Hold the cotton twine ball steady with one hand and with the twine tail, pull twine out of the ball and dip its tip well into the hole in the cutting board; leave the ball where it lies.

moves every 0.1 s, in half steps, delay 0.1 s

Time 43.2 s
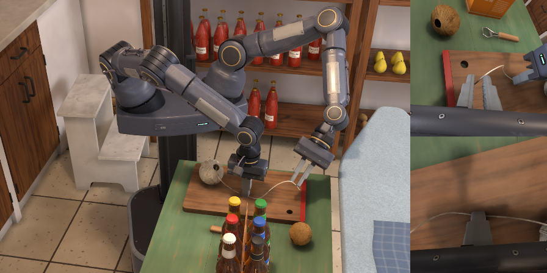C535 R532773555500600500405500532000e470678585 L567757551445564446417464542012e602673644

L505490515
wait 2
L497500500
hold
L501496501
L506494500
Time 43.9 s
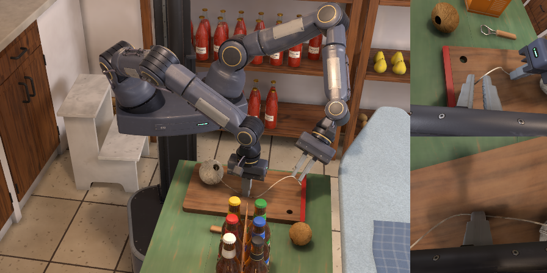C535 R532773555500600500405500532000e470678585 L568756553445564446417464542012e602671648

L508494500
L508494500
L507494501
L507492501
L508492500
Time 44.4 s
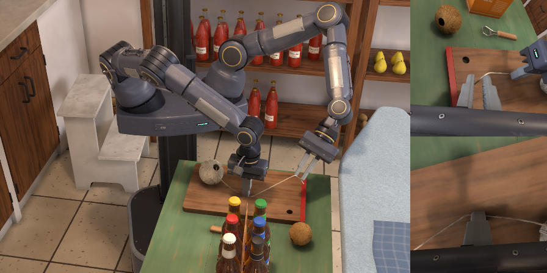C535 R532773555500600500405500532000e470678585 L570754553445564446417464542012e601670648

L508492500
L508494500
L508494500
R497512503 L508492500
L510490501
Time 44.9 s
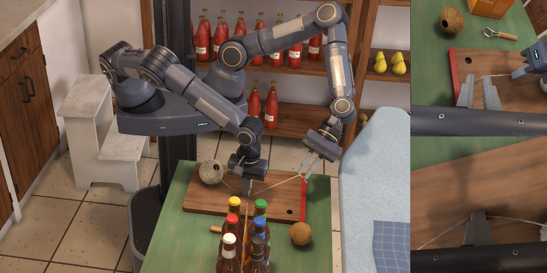C535 R533773555500600500405500532000e470678585 L573753553445564447417463542013e601670648

L511490500
L514490500
R492514503 L514490500
R492514503 L513490501
L499498501500500500500
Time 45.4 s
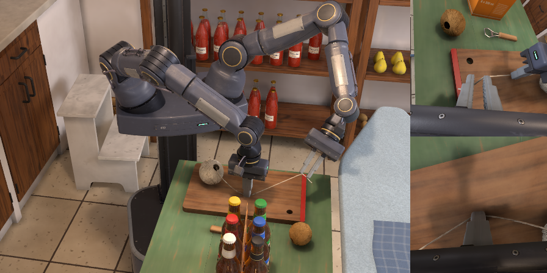C535 R533773555501600500405501531000e470678585 L574752553444564447417463542013e601669648

hold
hold
hold
hold
hold
hold
R490516504
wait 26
L503496500498500496500
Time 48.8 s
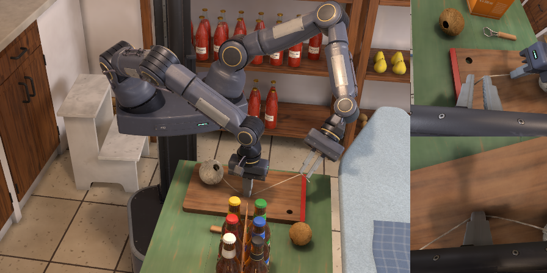C535 R533773555501600499405501531000e470678585 L573752553444564448418463543013e601670648

L504496498498512490500
L504496498497524486500
L504496498497530483500
L501496499497532480500
L503496497497532480500
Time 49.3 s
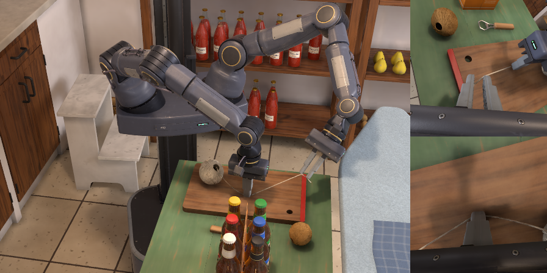C535 R533773555501600499405501531000e470678585 L574752553442570458424474560013e600670644

L503496497495532482500
L501494499497532483500
L501494499498532482500
L503494497497532480500
L503494497495532482500
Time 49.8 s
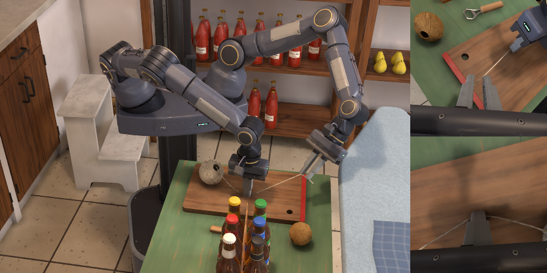C535 R533773555501600499405501531000e470678585 L574752552443578472440485579013e598670638

L501494499497532480500
L501496499497532480500
L501496499498532482500
L501496499498532482500
L499494499497532483500
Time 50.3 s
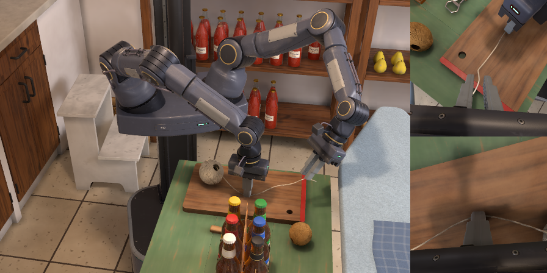C535 R533773555501600499405501531000e470678585 L575751551452586487467496594014e594670631

L494496497497534483500
L496498499498532482500
L497496497497528483500
L500494500498518490500
L504494501
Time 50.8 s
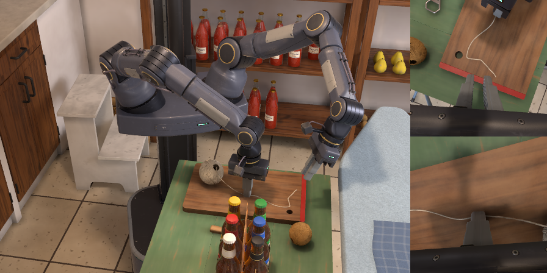C535 R533773555501600500405501532000e470678585 L574751550461592495491501600014e590669627

L504494501
L506494500
L506492500
L506494500
L504494501
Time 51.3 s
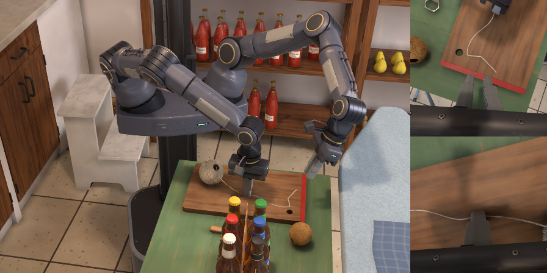C535 R533773555501600499405501532000e470678585 L576750550461592496492501600014e590669626

L504494501
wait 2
L499498501
hold
R490510504 L499498501500498497500
R490498504 L496498502501492496500
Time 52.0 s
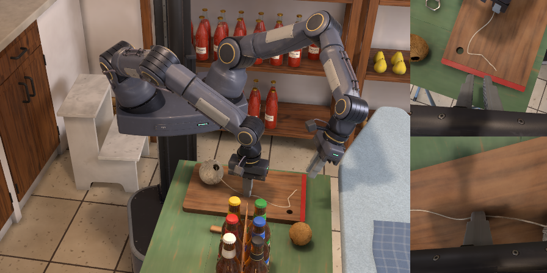C535 R533773555501600500405501532000e470678585 L577749550462592496492501600014e590669627

R490480504501500501514 L496498502503486494503
R490456504500498500506 L494498503505480491500
R489436506496492502522 L493500504505474489500
R480428509492476503500 L492502506507472487500
R471430513489462503530 L489504506507472487500
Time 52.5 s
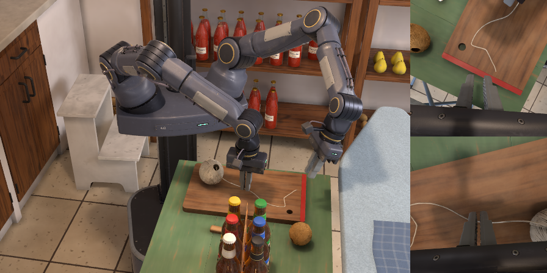C535 R531763556499600498404500527014e465669587 L577749550470595493475499597017e587664627

R462438517486456503500 L486506506507472487500
R458450521484456502540 L486508506507472487503
R458468524483456498540 L487510507505472489500
R455482527482454496540 L485510507507472487500
R454492528482454496534 L483510509508472488500
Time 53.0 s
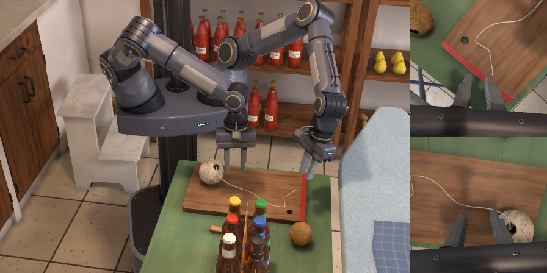C535 R521750561503599484401501488050e452654592 L574752552482598493451497587020e581658626

R453496529482452496536 L480510509508472488504
R455498529481452493500 L482512510507472487500
R454500531481456493519 L482512510507472487500
R447506538484458493500 L480514512507472487500
R445512544487462493506 L482512510505474489500
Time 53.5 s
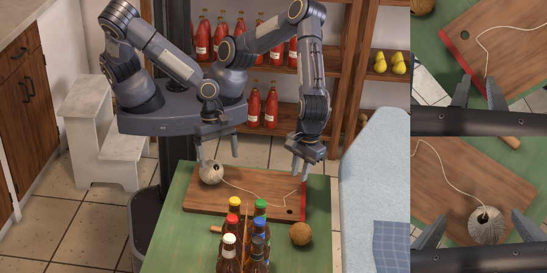C535 R511750568515595472413500451105e441646597 L570755554493600497432498573024e576655623

R450512538490470493500 L485508507505478491500
R467508526494480494500 L489504506504486493503
R483504515 L494504503501492496500
hold
R500500503500500500500 L500500503
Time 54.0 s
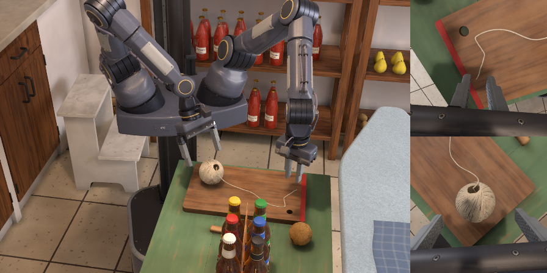C535 R501752575527591470427499432110e433641603 L567757555501600500420501560025e571654620

hold
hold
hold
R506514494e518506492 L493510499501506501500
R514532488 L486524495501514501497
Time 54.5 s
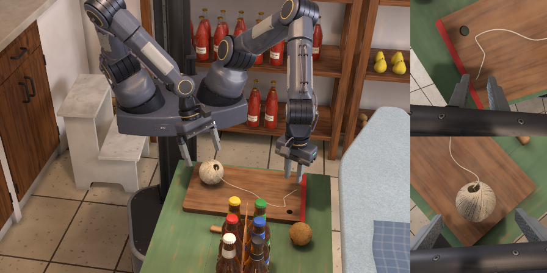C535 R501754575527591470427499432110e434641602 L566758555501600500421500561027e571655620

R521550481501498499500 L481538491500520500500
R525560480 L480544489499522501500
R522554480 L483542495499516501500
R515540487 L493534499
R508528491 L496524502
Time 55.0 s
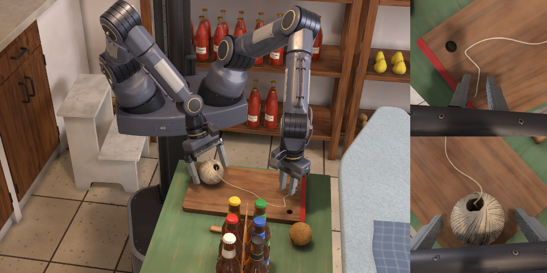C535 R507767570528592471427500431110e445650594 L563769553500600500431500572024e571661614

R506522494 L499518501
L499508501500500500497
R500502500 L499500501500500500497
hold
L499498501
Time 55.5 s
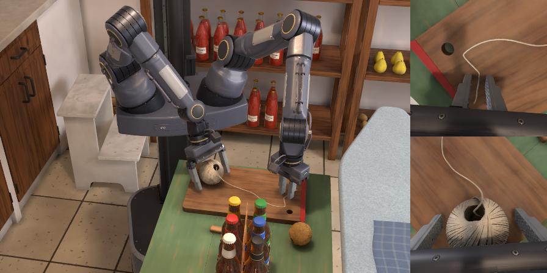C535 R508770569528591471427500431110e448652593 L562771553500600500431500572021e571662613

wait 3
L499500501
L499504501
L499506501
L499506501
L499506501
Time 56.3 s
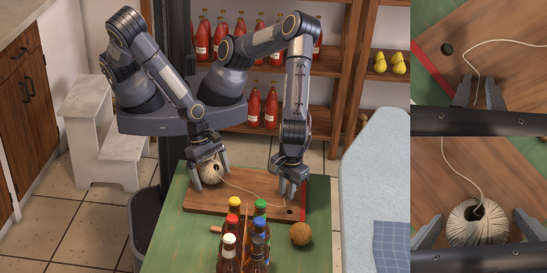C535 R508770569528591471427500431110e448652593 L562773553500600500430500572021e571663612

L499508501
L499498501
hold
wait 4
R499498501500500500496
hold
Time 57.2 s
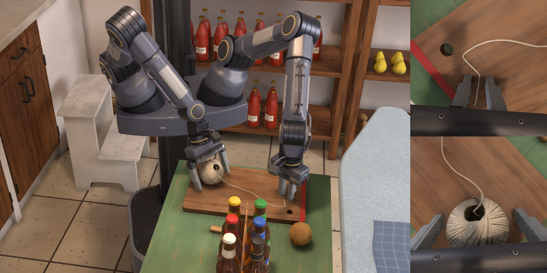C535 R508770569528591471427500431110e448652593 L562773553500600500430500572021e571663612

hold
hold
R499500501500500500496
hold
R499500501500500500496
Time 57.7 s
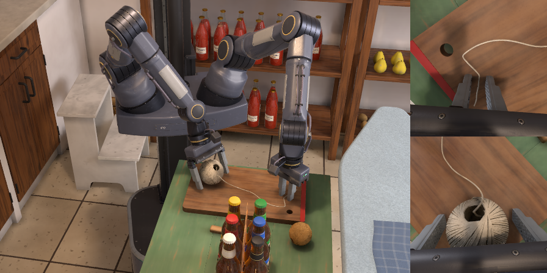C535 R508770569528592471427500431102e448652593 L562773553500600500430500572021e571663612

hold
R497498503500500500496
hold
R499498501499500499496
hold
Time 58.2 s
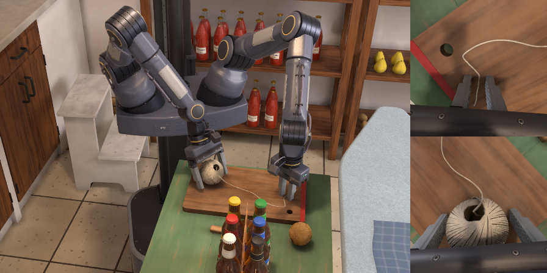C535 R508770569528592471427500431090e447652593 L562773553500600500430500572021e571663612

R499500501500500500496
hold
R499500501500500500496
hold
R499498501500500500496
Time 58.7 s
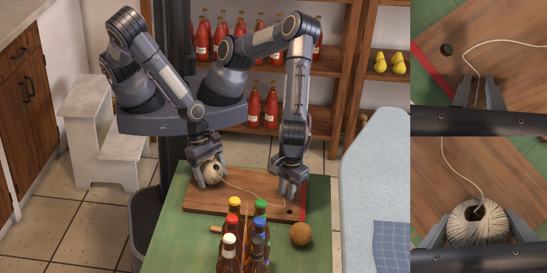C535 R508770569528591471427500431082e448652593 L562773553500600500430500572021e571663612

hold
R499498501500500500496
hold
R497498503500500500496 L499498501500500500496
hold
hold
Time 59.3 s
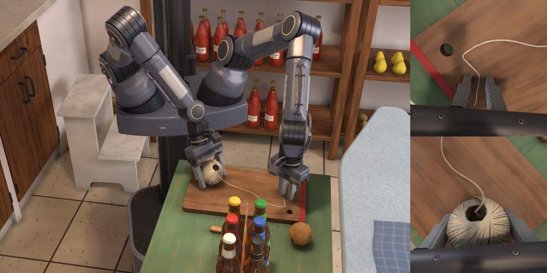C535 R508770569527592471427500431079e447652593 L562773553500600500431500572021e571663612

hold
L499498501500500500496
hold
L499498501500500500497
hold
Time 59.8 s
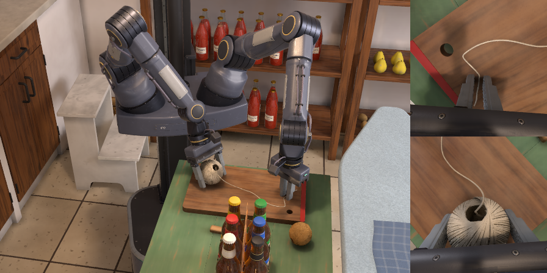C535 R508770569527592471427500431079e447652593 L562773553499600500431499572010e571663612

L499500501500500500497
hold
L499496501499500499497
L497486497496500502500
L494474492492500509500
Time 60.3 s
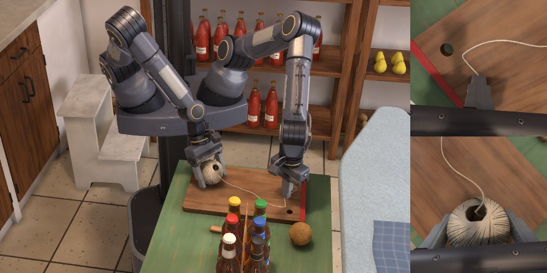C535 R508770569527592471427500431079e447652593 L562772553499600499431500572000e571662613

L492468482483500517500
L489466471475500526500
L486474462471500530500
L486482456467498532500
L485486455465498533500
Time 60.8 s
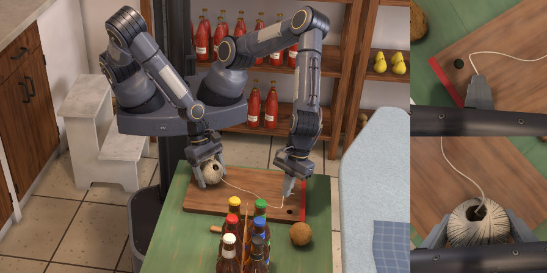C535 R508770569528592471427500431079e447652593 L560766545480596481430500572000e579662619

L485486455467500535500
L486484454467500535500
L488484458467498532500
L488486466472498526500
L491488475478500520500
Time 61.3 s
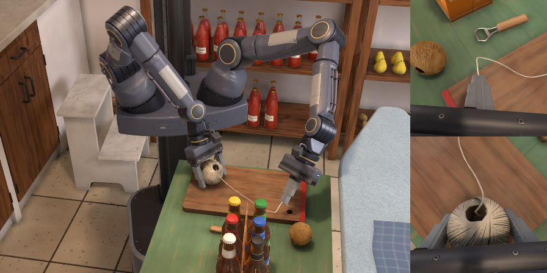C535 R508770569528592471427500431079e447652593 L557762534454576455430500571000e594676626

L494492486489500512500
hold
hold
L497498503
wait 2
L500504503500504497500
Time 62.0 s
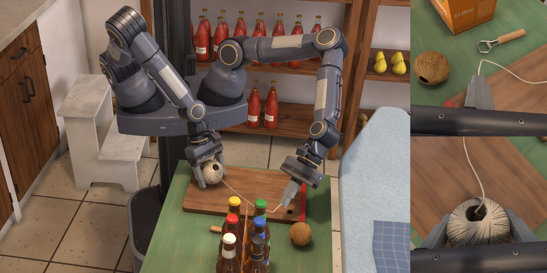C535 R508770569527592471427500431079e447652593 L556761531449570450430499571000e599683629

L500510503503508494500
L502516504507508490500
L503520503511504488500
L504522504512500487500
L504520507512500487500
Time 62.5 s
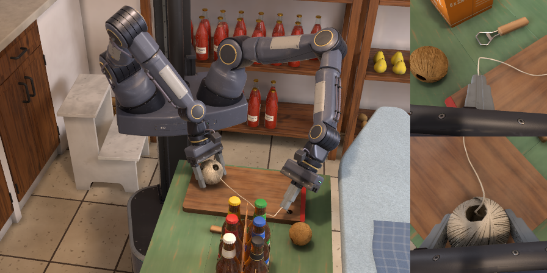C535 R508770569527592471427500431079e447652593 L557766532453577457433500574000e596682624

L503514506508500488500
L502510504505500491500
L500506503
L499500501501500499500
hold
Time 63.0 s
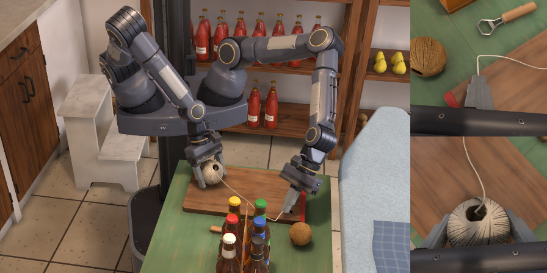C535 R508770569527592471427500431079e447652593 L558769532458582461433500574000e593680622

hold
L499498501500500500522
hold
hold
hold
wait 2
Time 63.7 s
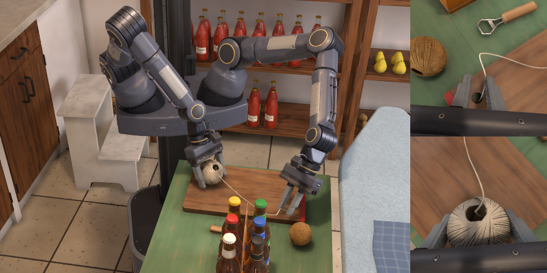C535 R508770569527592471427500431079e447652593 L558769532457582461433500574022e593680622

hold
hold
hold
hold
R499498501499500499531 L503488508503498497500
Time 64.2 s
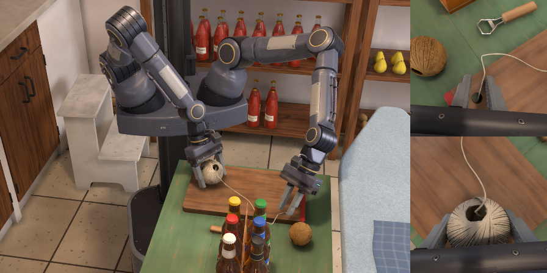C535 R508770569527592471427500431079e447652593 L558769532457582461433500574022e593680622

L509474517506496494500
L516454524508494491500
L520440528511492488500
L519420526514490486500
R497498503 L518412522517488485500
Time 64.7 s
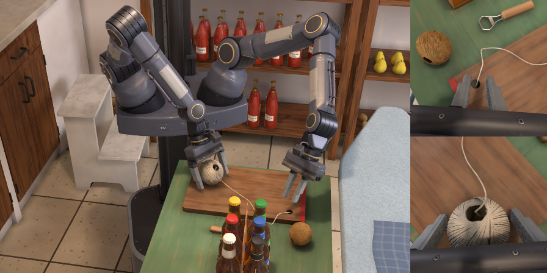C535 R508770569528591470427500431110e448652593 L563757538467588466428500570022e588666626

R493484507 L512420517515488487500
R489466512 L507442513512492490500
R483446517 L503468508507496493500
R478432523
R475422526
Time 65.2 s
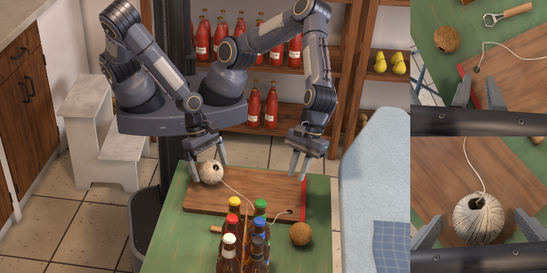C535 R505760572528591470427500431110e440645598 L565744540476593472424500565022e581656628

R475426526
R479440522
R485456516
R492478509
R497492503
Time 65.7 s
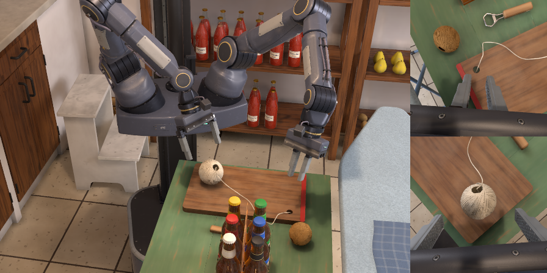C535 R501746577528591470427500431110e429638606 L565744540476593472424500565022e581656628

hold
L499496501
hold
hold
hold
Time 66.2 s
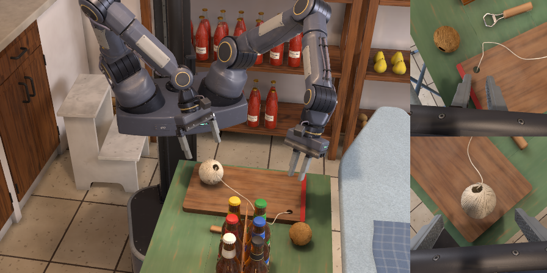C535 R501746577528591470427500431110e429638606 L565744540476593472424500565022e581656628

hold
hold
hold
hold
hold
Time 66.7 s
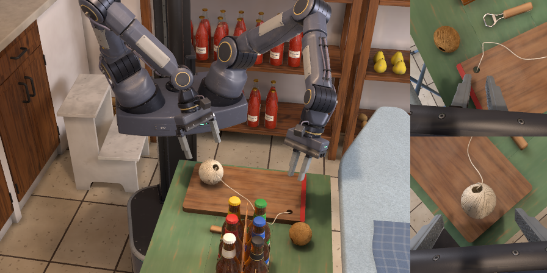C535 R501746577528591470427500431110e429638606 L565744540476593472424500565022e581656628

hold
hold
hold
hold
hold
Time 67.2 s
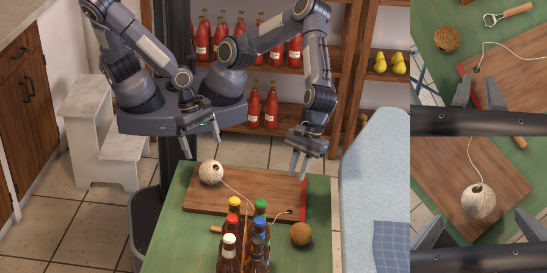C535 R501746577528591470427500431110e429638606 L565744540476593472424500565022e581656628

done
